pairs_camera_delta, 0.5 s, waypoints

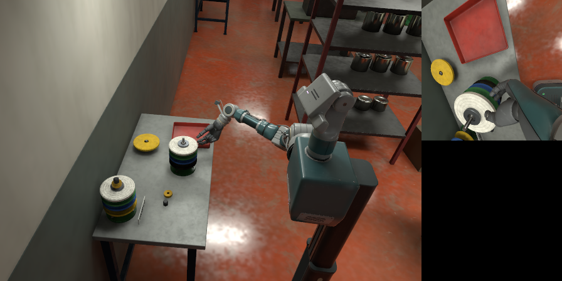R -61 -15 1705, -86 46 -22, 8 54 84, 34, tips 14 35 125, 21 85 126, 4 82 125, -10 40 66, -21 39 60. Base. Camera 1246, 6 -78 -63

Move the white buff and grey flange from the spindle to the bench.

position x=-6 y=+4 z=-2 grip=-4 thumb thumb_x=+1 thumb_y=+4 thumb_z=-1 index index_x=+0 index_y=+0 index_z=+0 middle middle_x=+0 middle_y=+0 middle_z=+0 little little_x=+0 little_y=+0 little_z=+0 | base forward=+0 left=+0 turn_left=+0.0
